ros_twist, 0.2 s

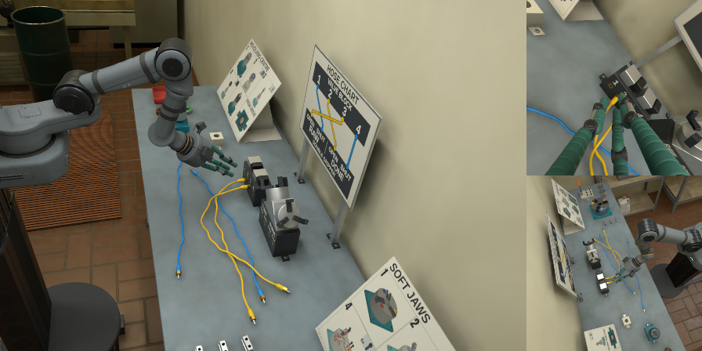R 646 27 97, 76 11 -64, 64 10 77, 25. Base. Camera 325 -1077 1025, 29 72 -63, 95 -29 11

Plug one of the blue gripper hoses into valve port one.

twist: {linear: {x: -0.078, y: 0.048, z: 0.038}, angular: {x: -0.11, y: 0.28, z: 0.92}}
gripper: {position: 0.038}
cmd_vel: {linear: {x: 0.000, y: 0.000}, angular: {z: 0.00}}
